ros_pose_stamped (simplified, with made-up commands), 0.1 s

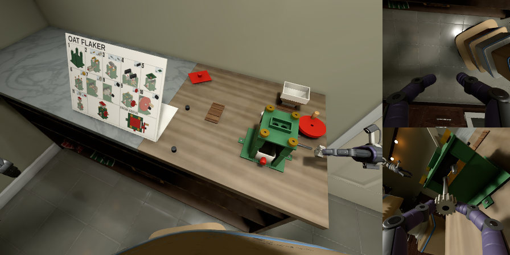R 292 -436 105, 27 95 -15, 43 -26 -87, 25, tips 0 -22 145, 0 20 146. L 270 333 256, 0 0 -100, -41 -91 0, 30, tips 0 24 146, 0 -23 146. Base. Camera 89 -11 571, 59 -7 -80, -13 -99 0
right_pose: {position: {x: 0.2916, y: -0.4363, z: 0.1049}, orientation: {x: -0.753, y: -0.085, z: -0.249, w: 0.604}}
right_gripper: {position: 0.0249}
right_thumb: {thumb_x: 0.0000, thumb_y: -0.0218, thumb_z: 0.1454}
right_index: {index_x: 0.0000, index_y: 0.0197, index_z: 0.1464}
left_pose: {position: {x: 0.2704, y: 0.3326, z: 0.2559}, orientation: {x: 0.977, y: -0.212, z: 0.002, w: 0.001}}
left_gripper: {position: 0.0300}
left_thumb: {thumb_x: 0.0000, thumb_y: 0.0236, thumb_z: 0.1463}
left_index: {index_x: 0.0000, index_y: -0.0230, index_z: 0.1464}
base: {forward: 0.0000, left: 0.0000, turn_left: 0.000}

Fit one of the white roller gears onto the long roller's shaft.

right_pose: {position: {x: 0.2944, y: -0.4318, z: 0.1051}, orientation: {x: -0.753, y: -0.086, z: -0.249, w: 0.603}}
right_gripper: {position: 0.0100}
right_thumb: {thumb_x: 0.0000, thumb_y: -0.0060, thumb_z: 0.1396}
right_index: {index_x: 0.0000, index_y: -0.0024, index_z: 0.1380}
left_pose: {position: {x: 0.2704, y: 0.3324, z: 0.2559}, orientation: {x: 0.977, y: -0.212, z: 0.002, w: 0.002}}
left_gripper: {position: 0.0297}
left_index: {index_x: 0.0000, index_y: -0.0231, index_z: 0.1464}
